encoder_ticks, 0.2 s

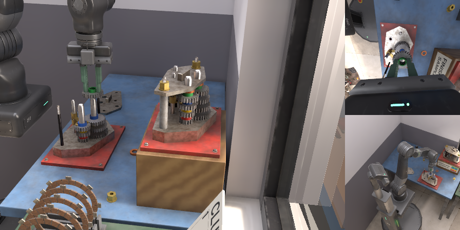R joints 16 24 100 0 56 -114, 426 -175 178, 0 -1 -100, 99 14 0, 23. Torso joints 472. Base. Camera 748 -1104 566, -10 90 -44, 99 12 3
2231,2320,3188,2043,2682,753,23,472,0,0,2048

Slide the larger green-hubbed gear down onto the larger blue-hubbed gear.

2232,2325,3188,2044,2678,751,0,472,0,0,2048
